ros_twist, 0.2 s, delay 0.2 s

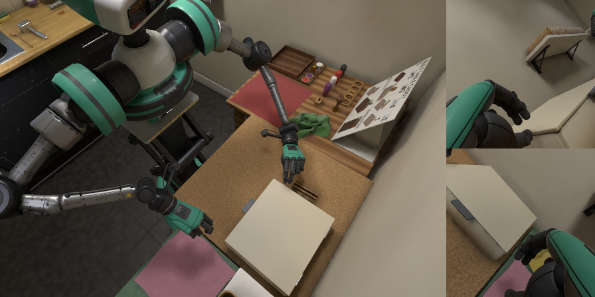R 394 -224 151, 13 0 -99, 95 27 13, 44, tips 15 17 125, 23 76 126, 7 76 126, -10 40 66, -22 39 60. L 516 110 93, 44 -71 -55, -37 42 -83, 13, tips 15 -33 124, 24 -61 125, 7 -61 125, -10 -40 66, -22 -39 59. Base. Camera 631 -310 926, -39 38 -84, 77 64 -7

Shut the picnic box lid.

right_twist: {linear: {x: 0.000, y: 0.000, z: 0.000}, angular: {x: 0.00, y: 0.00, z: 0.00}}
right_gripper: {position: 0.044}
right_thumb: {thumb_x: 0.000, thumb_y: 0.000, thumb_z: 0.000}
right_index: {index_x: 0.000, index_y: 0.000, index_z: 0.000}
right_middle: {middle_x: 0.000, middle_y: 0.000, middle_z: 0.000}
right_ring: {ring_x: 0.000, ring_y: 0.000, ring_z: 0.000}
right_little: {little_x: 0.000, little_y: 0.000, little_z: 0.000}
left_twist: {linear: {x: -0.061, y: 0.130, z: 0.092}, angular: {x: 0.00, y: 0.00, z: 0.00}}
left_gripper: {position: 0.049}
left_thumb: {thumb_x: 0.000, thumb_y: 0.038, thumb_z: 0.000}
left_index: {index_x: 0.000, index_y: -0.038, index_z: 0.000}
left_middle: {middle_x: 0.000, middle_y: -0.038, middle_z: 0.000}
left_ring: {ring_x: 0.000, ring_y: 0.000, ring_z: 0.000}
left_little: {little_x: 0.000, little_y: 0.000, little_z: 0.000}
cmd_vel: {linear: {x: 0.000, y: 0.000}, angular: {z: 0.00}}
